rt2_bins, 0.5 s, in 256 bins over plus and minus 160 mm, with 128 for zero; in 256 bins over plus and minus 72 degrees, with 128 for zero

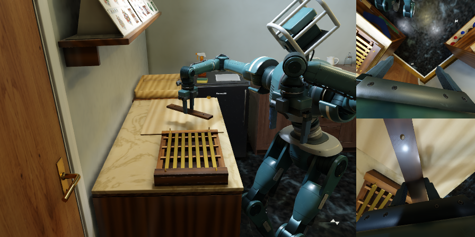R 341 -447 118, 0 -1 -100, -94 -35 0, 43. L 410 281 300, -1 0 -100, 0 100 0, 110. Base. Camera 1077 848 708, -42 -82 -39, -88 48 -4

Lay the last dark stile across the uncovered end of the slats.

0 168 200 124 129 128 191 178 128 128 128 128 128 128 0 128 128 128
